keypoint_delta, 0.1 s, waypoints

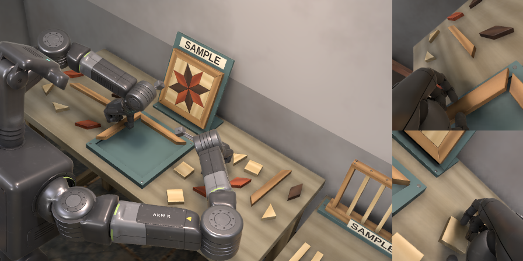R 154 1057 1002, -3 100 2, 50 0 87, 33, tips 15 14 109, 16 80 111, 6 44 74, -10 40 66, -21 39 59. L -146 1029 1137, 2 100 3, 78 0 -63, 10, tips 18 -29 107, 18 -63 108, 6 -45 63, -10 -43 56, -22 -42 51. Base. Camera 1074, 7 67 74, 99 -10 0

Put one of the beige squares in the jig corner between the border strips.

R500502501497501495502501503t500500499i500500500m500499500r500501500l500500500 L499500500493499507509499494t499494497i501508496m500500500r500501500l501501501 B500500500
